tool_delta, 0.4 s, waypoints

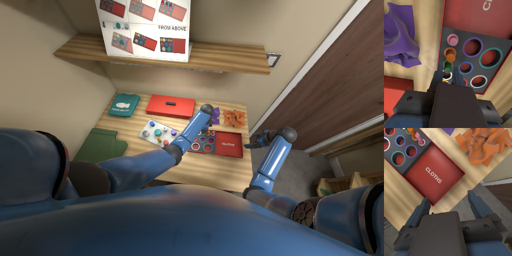R 367 729 335, -31 91 29, 68 0 73, 94. L 85 790 445, 0 100 0, -14 0 -99, 25. Base. Camera 856, 0 86 51, 100 0 0

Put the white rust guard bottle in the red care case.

R500500500 L442503476500500500505 B500500500
